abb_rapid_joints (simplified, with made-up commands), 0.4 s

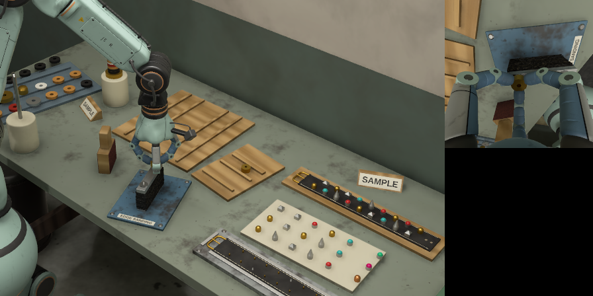R joints 45 6 121 12 46 142, 259 -263 78, 0 1 -100, -96 27 1, 18, tips 0 -17 132, 15 9 132, -15 9 132. Torso joints 147. Base. Camera -756 -1236 1133, 65 49 -58, 62 -78 2
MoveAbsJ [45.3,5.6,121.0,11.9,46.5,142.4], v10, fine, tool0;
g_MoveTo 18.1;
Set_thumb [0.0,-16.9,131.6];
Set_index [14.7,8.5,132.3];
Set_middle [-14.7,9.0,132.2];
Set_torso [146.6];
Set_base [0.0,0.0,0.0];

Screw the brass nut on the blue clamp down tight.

MoveAbsJ [45.1,5.6,120.8,11.5,46.6,136.5], v10, fine, tool0;
g_MoveTo 26.1;
Set_thumb [0.0,-20.8,131.7];
Set_index [17.9,10.1,132.5];
Set_middle [-17.9,10.4,132.4];
Set_base [0.0,0.1,0.0];
